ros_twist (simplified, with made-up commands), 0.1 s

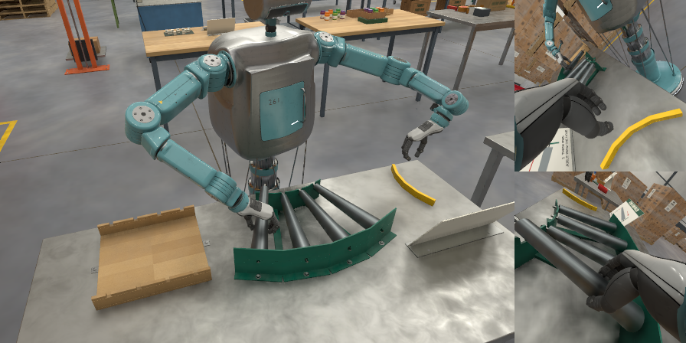R 400 -288 71, -14 12 -98, 63 78 0, 37, tips 14 21 124, 21 72 125, 4 74 125. L 472 338 145, 0 0 -100, 30 96 0, 26, tips 15 -27 124, 21 -67 125, 4 -67 125. Base. Camera 1068 -738 837, -69 45 -57, 56 83 -2

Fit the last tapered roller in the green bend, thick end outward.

right_twist: {linear: {x: 0.011, y: -0.005, z: -0.016}, angular: {x: -0.09, y: -0.11, z: 0.00}}
right_gripper: {position: 0.022}
right_thumb: {thumb_x: 0.000, thumb_y: 0.000, thumb_z: 0.000}
right_index: {index_x: 0.000, index_y: 0.000, index_z: 0.000}
right_middle: {middle_x: 0.000, middle_y: 0.000, middle_z: 0.000}
left_twist: {linear: {x: 0.000, y: 0.000, z: 0.000}, angular: {x: 0.00, y: 0.00, z: 0.00}}
left_gripper: {position: 0.026}
left_thumb: {thumb_x: 0.000, thumb_y: 0.000, thumb_z: 0.000}
left_index: {index_x: 0.000, index_y: 0.000, index_z: 0.000}
left_middle: {middle_x: 0.000, middle_y: 0.000, middle_z: 0.000}
cmd_vel: {linear: {x: 0.000, y: 0.000}, angular: {z: 0.00}}
